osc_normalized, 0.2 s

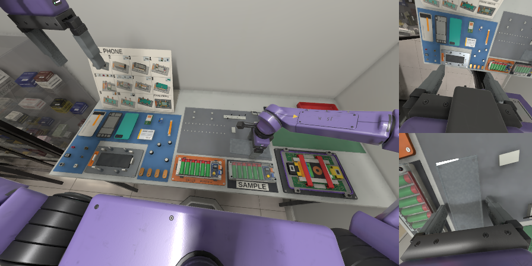R 421 -198 827, 0 0 -100, 100 -1 0, 90. L 406 346 1199, 0 0 -100, 0 -100 0, 94. Base. Head 7 58. Camera 118 9 1382, 53 7 -85, 12 -99 0

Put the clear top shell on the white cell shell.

[0.002, 0.001, -0.029, 0.000, 0.000, 0.000, -0.92, 0.000, 0.000, 0.000, 0.000, 0.000, 0.000, -1.00, 0.000, 0.000, 0.000, 0.000, 0.000]
